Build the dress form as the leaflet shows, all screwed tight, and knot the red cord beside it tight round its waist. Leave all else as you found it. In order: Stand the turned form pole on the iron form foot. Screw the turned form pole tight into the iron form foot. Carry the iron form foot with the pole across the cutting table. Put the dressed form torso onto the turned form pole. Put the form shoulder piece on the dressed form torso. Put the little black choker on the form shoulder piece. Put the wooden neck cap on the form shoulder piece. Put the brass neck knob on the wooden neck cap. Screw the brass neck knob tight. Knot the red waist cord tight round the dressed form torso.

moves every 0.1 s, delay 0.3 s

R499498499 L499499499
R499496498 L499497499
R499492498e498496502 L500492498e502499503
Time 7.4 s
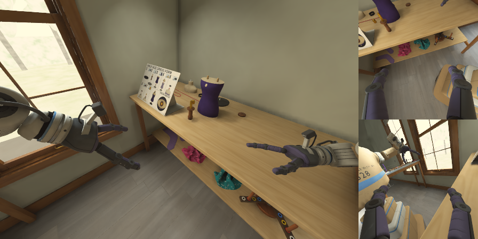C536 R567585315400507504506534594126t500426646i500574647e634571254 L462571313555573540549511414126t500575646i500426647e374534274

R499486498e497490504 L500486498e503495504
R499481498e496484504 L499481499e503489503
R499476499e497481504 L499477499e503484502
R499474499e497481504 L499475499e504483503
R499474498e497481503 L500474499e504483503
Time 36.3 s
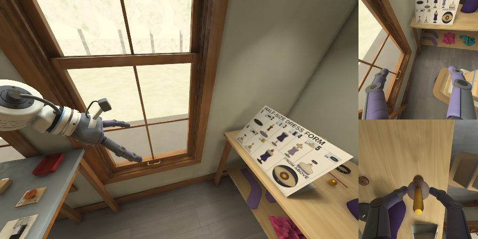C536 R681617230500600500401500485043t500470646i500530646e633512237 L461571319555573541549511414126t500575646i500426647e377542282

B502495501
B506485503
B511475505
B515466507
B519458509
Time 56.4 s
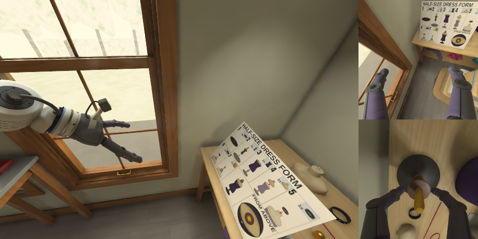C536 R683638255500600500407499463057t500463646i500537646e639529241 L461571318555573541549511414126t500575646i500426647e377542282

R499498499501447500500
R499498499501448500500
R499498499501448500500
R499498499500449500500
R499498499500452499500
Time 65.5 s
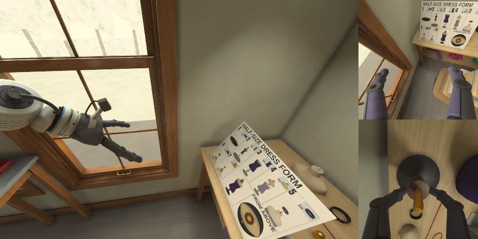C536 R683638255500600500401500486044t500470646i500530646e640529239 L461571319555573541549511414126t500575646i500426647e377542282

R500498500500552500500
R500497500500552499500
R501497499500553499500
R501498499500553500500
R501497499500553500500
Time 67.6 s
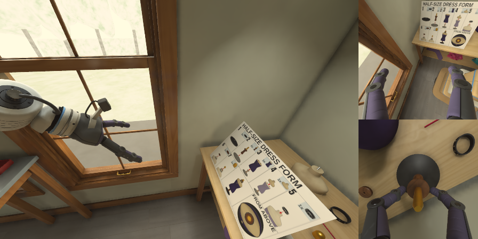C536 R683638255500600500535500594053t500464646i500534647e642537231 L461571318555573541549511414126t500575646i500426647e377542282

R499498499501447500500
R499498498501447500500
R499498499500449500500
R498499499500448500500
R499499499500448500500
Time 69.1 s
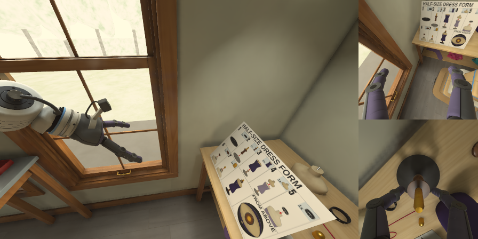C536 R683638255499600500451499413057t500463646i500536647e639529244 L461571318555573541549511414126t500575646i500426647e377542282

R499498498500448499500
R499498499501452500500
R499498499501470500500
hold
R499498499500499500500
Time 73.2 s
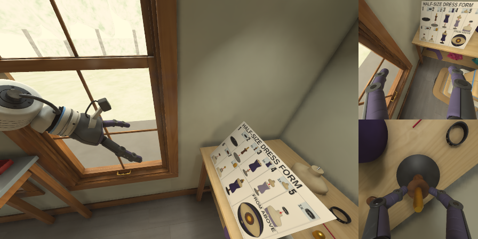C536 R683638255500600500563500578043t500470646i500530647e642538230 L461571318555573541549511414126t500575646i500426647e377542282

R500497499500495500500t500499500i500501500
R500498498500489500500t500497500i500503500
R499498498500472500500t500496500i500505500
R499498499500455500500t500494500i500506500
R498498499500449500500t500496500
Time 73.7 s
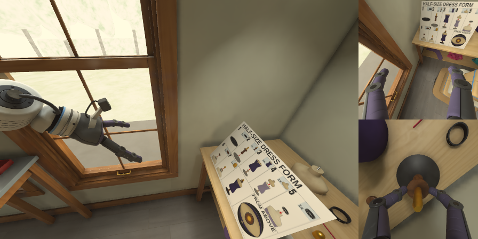C536 R683638256499600500561500580045t500468646i500530647e642538230 L461571318555573541549511414126t500575646i500426647e377542282

R498498499501447500500t500498500i500503500
R499498499501446500500i500501500
R499499499500447500500
R499499499500447500500e498492509
R499498499501446499500
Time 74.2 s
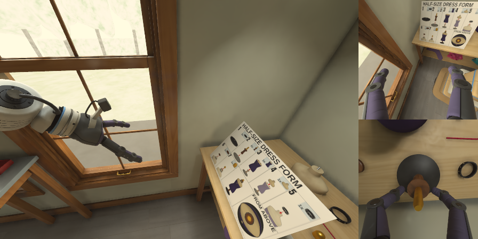C536 R683637255499600500486500599057t500463646i500536647e641535232 L461571318555573541549511414126t500575646i500426647e377542282

R499498499501446500500
R499498499500447500500
R499498499500447500500
R499498499501447500500
R499498498501447500500
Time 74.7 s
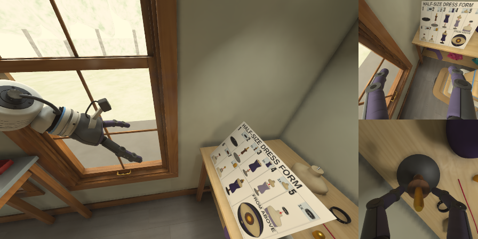C536 R683638255500600500408500540057t500463646i500537647e640531236 L461571318555573541549511414126t500575646i500426647e377542282

R499498498500448499500
R499498499500448499500
R499498499500451500500
R499498499501469500500
R499498499501489500500
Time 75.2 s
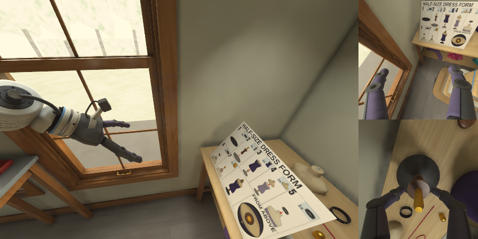C536 R683638255500600500418500443057t500463646i500537647e639529241 L461571318555573541549511414126t500575646i500426647e377542282

hold
hold
Rt500505500i500495500
R499498499500501500500
Rt500505500i500495500
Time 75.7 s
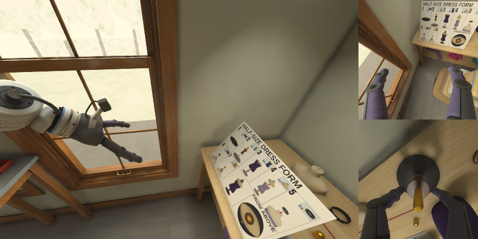C536 R683638255500600500453500412057t500463646i500537647e639528244 L461571318555573541549511414126t500575646i500426647e377542282

R499498499500501500500t500505500i500495500
R499498499500504500500t500505500i500495500
R499498499500510500500t500501500i500498500
R499498499500527500500t500513496i500480494
R499498499500544500500t500525491i500463485
R499499499500551500500t500533486i500452476
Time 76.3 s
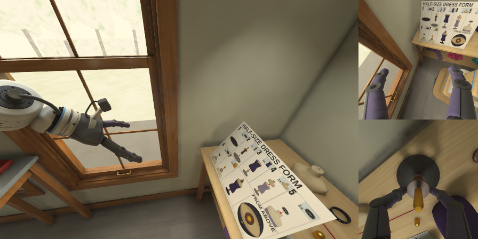C536 R683638255500600500450500413046t500468646i500532647e639528244 L461571318555573541549511414126t500575646i500426647e377542282

R499498499500553500500
R499498499500552500500t500533486i500452475
R499498499500552500500
R499498499499553500500
R499498499499551500500
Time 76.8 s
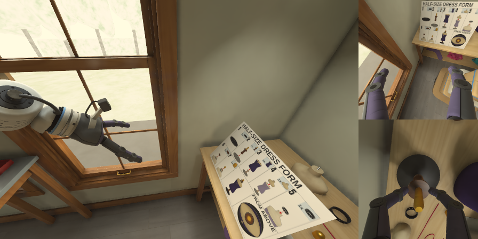C536 R683638255500600500403500474042t500471645i500530646e640530239 L461571318555573541549511414126t500575646i500426647e377542282

R499498500500539500500
R499498500500526500500
R499498500500521500500
R500498499501519500500
R500498499501519500500
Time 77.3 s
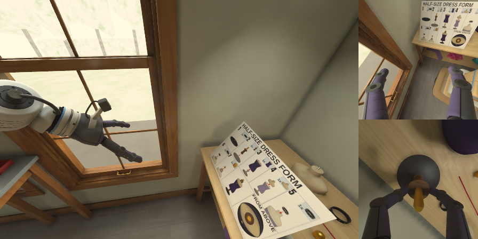C536 R683638255500600500420500560042t500471645i500530646e641532235 L461571319555573541549511414126t500575646i500426647e377542282

R500498500500519499500
R500498500500519499500
R500498500500519500500
R500498500500519500500
R500498500501519500500
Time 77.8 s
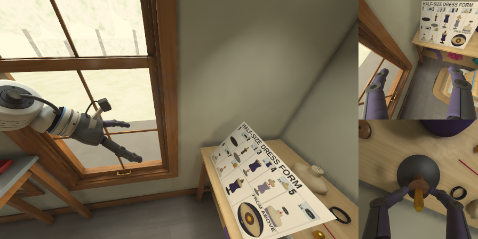C536 R683638255500600500449500586042t500471645i500530646e641534233 L461571319555573541549511414126t500575646i500426647e377542282

R500498499501519500500
R500498499500519499500
R500498499500519499500
R500498499500520500500
R500498499501520500500
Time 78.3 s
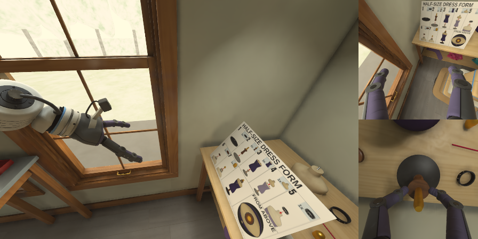C536 R683638255499600500483500599042t500471645i500530646e641535232 L462571319555573541549511414126t500575646i500426647e377542282

R500498499501520499500
R500498499500520499500
R500498499500519500500
R499498499500494500500
hold
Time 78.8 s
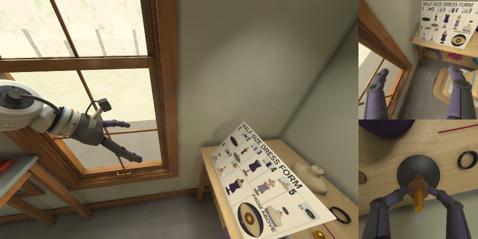C536 R683638255500600500521500598042t500471645i500530646e642536231 L461571318555573541549511414126t500575646i500426647e377542282

Rt500531488i500453476
Rt500526489i500459479
hold
R499499499500500500500
hold
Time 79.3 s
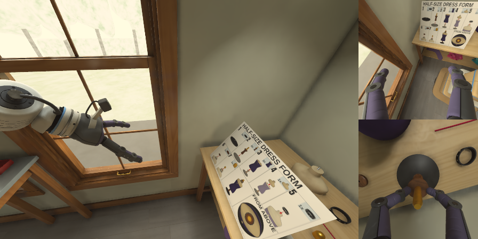C536 R683637256500600500523500597031t500477644i500525645e642536231 L462571318555573541549511414126t500575646i500426647e378542282

hold
Rt500527488i500459478
R499498499
hold
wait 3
Rt500519493i500468486
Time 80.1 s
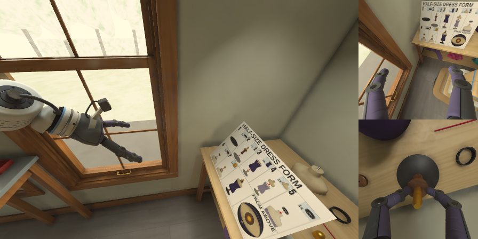C536 R683637256500600500523500597031t500476644i500524645e641536231 L461571318555573541549511414126t500575646i500426647e377542282

Rt500503499i500490497
Rt500489502i500509501
Rt500486502i500513501
Rt500484502i500516501
Rt500488501i500509501
Rt500497500i500503500
Rt500502500
Ri500499500
hold
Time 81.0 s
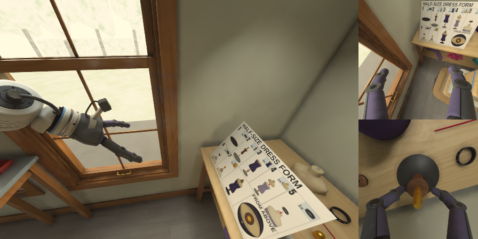C536 R683637256500600500523500597060t500461646i500537646e641536231 L461571318555573541549511414126t500575646i500426647e377542282

hold
hold
R498501498
R497505498
R497506498
R498504499
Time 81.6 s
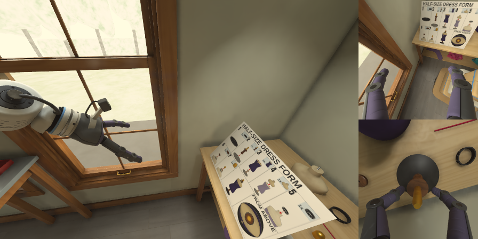C536 R683637256500600500523500597057t500463646i500537646e641536231 L461571318555573541549511414126t500575646i500426647e377542282

hold
R499499499
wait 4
R498499499
hold
hold
R500496499
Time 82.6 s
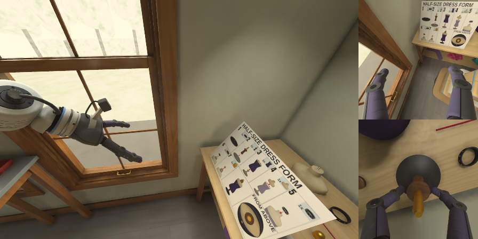C536 R682640255500600500523500597057t500463646i500537646e642537231 L461571318555573541549511414126t500575646i500426647e377542282

R500494500
hold
hold
hold
Rt500505500i500495500
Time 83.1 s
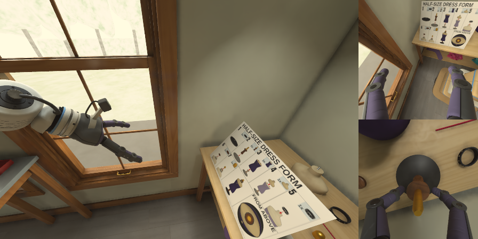C536 R682639256500600500523500597057t500463646i500537646e641537231 L461571318555573541549511414126t500575646i500426647e377542282

hold
Rt500505500i500495500
Rt500505500i500495500
Rt500501500i500495500
R499498499501501500500i500495500
R499498499501503500500t500507498i500492498
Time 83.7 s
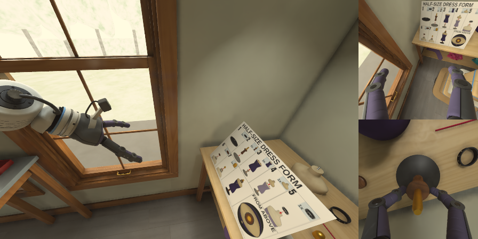C536 R682639256500600500523500597048t500467646i500532647e642537231 L461571318555573541549511414126t500575646i500426647e377542282

R499498498500504500500t500520494i500476492
R499498498500505500500t500530489i500461483
R499498499500506500500t500531488i500457480
R499498499500505500500t500531488i500457479
R499497499500505500500
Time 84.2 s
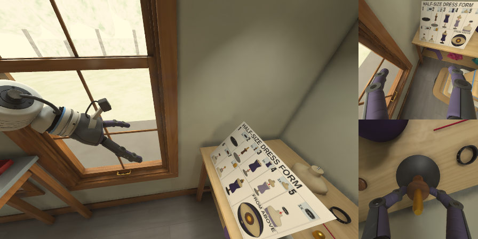C536 R682639256500600500527500596043t500469646i500529646e641537231 L461571318555573541549511414126t500575646i500426647e377542282

R499498499500499500500
hold
hold
hold
hold
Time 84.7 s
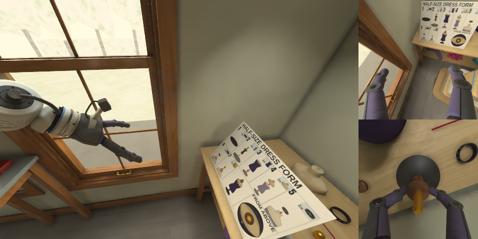C536 R682639256500600500529500596042t500470645i500529646e641537231 L461571318555573541549511414126t500575646i500426647e377542282

Rt500518495i500474492
Rt500502500i500497500
Rt500498500i500502500
Rt500496500i500504500
Rt500491500i500509500
Rt500490500i500510500
Rt500494500i500507500
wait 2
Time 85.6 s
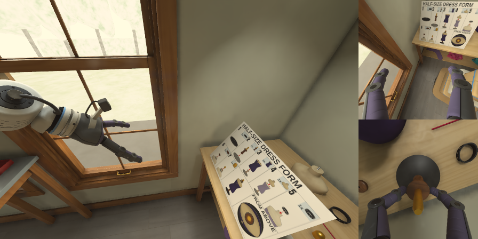C536 R682639256500600500530500595051t500465646i500533647e642537231 L461571318555573541549511414126t500575646i500426647e377542282

R499500499
R499501499
R499503499
R499505499
R499505499500499499500
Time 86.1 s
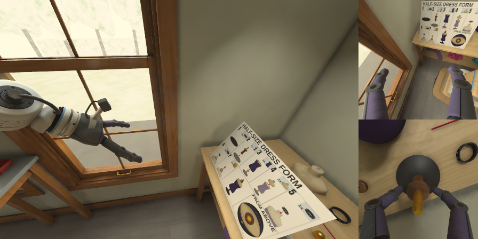C536 R682639256500600500531500595064t500459646i500540647e642537231 L461571318555573541549511414126t500575646i500426647e377542282

R499504498
R499503498
R499502499
hold
hold
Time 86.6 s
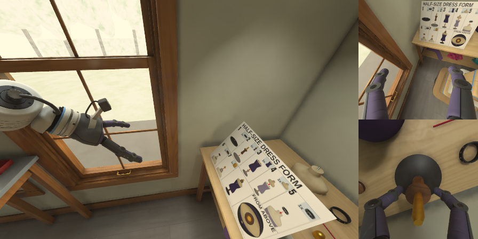C536 R682643255500600500530500595064t500459646i500540647e642539232 L461571318555573541549511414126t500575646i500426647e377542282

hold
Rt500505500i500495500
hold
Rt500505500i500495500
Rt500505500i500495500
Rt500505500i500495500
Rt500505500i500495500
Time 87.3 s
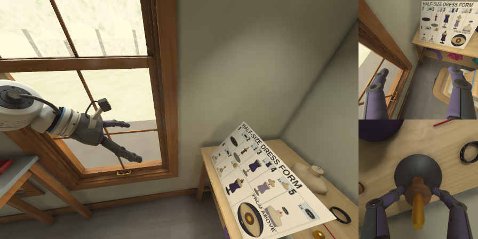C536 R682643256500600500530500595057t500463646i500537647e642540232 L461571318555573541549511414126t500575646i500426647e377542282

Rt500505500i500495500
Rt500505500i500495500
Rt500505500i500495500
Rt500504500i500495500
Rt500504500i500495500
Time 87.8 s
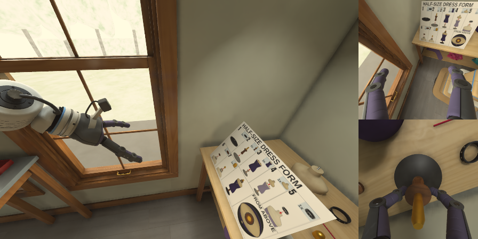C536 R682643256500600500530500595044t500470646i500530647e642540232 L461571318555573541549511414126t500575646i500426647e377542282

Rt500499500i500495500
Ri500495500
Ri500495500
Ri500495500
Ri500495500
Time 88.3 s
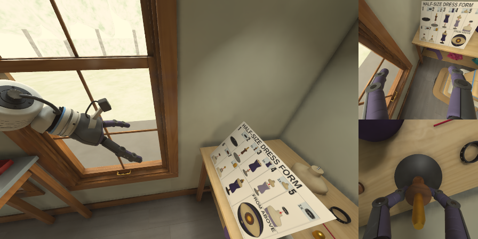C536 R682643256500600500530500595033t500473646i500523647e642540232 L461571318555573541549511414126t500575646i500426647e377542282

Ri500499500
Rt500513497i500482493
Rt500525491i500466482
Rt500532485i500456471
hold
R499494499t500529486i500456471
R499489499t500528487
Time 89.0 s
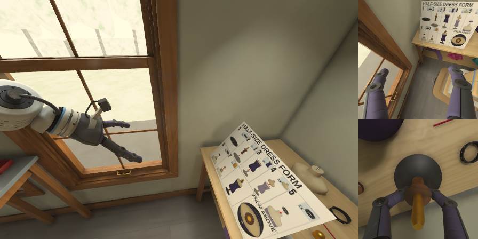C536 R682643256500600500530500595024t500477645i500518646e642540232 L461571318555573541549511414126t500575646i500426647e377542282

R499481499
R498474497498500500500
R497466493498499500500
R496462490499498500500
R495453481499498500500
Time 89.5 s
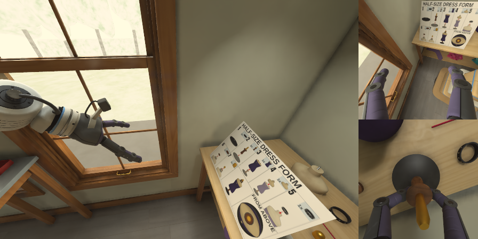C536 R681641256500600501530499595021t500480644i500518646e641538231 L461571318555573541549511414126t500575646i500426647e376542281

R496455473499498500500
R498462465499500500500
R500469461500502501500
R501473461500504500500
R502478464499505500500
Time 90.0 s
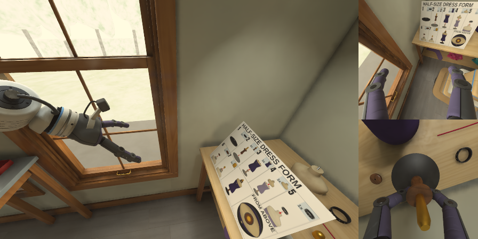C536 R680624247500600500527500596021t500480643i500519646e637525223 L461571318555573541549511414126t500575646i500426647e376543281

R501482472499505500500
R499486483499504500500
R499489493
R499491497
hold
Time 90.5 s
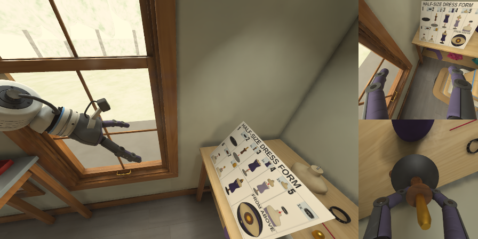C536 R682616229500600500534500594021t500480643i500518646e633518214 L461571319555573541549511414126t500575646i500426647e376543282

hold
hold
hold
B499501500
B495505500
